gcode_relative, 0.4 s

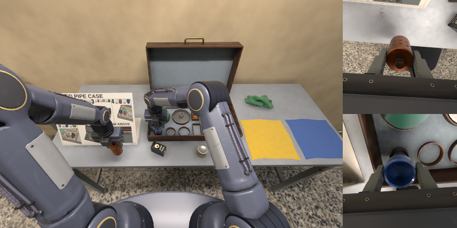R 531 79 83, 0 0 -100, 1 -100 0, 57. L 374 260 157, 0 0 -100, 0 -100 0, 47. Base. Head 0 52. Camera 49 1 800, 62 0 -79, 0 -100 0

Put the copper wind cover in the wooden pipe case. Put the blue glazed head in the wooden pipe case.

T1 G91 G1 X0.2 Y0.7 Z-4.2 A0.0 B0.0 C0.0 S53.6
T2 G91 G1 X0.0 Y0.0 Z0.0 A0.0 B0.0 C0.0 S43.8
